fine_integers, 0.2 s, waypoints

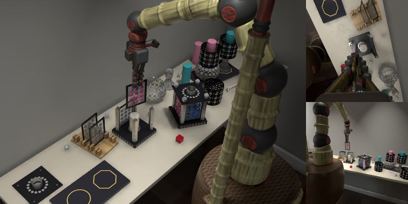R 536 187 1089, 0 0 -100, 100 0 0, 2. Base. Camera -546 820 2056, 63 -42 -65, -52 -85 5
53623,18716,108898,22152,22223,1,211,0,0,0

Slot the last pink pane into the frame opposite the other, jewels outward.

52635,17104,108365,20584,23734,-84,0,58,-13,0
